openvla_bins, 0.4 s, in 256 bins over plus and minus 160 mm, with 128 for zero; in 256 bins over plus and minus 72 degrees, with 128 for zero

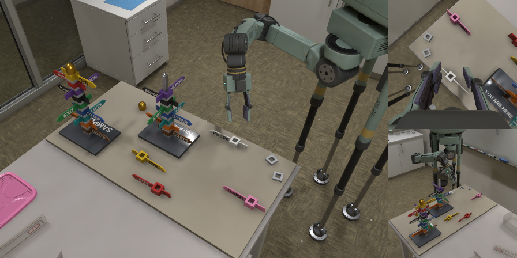R 154 -46 1252, 8 94 35, -98 13 -13, 48. Base. Camera 1802, 0 -70 -72

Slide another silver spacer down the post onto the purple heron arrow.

191 178 141 128 105 104 102 128 128 128
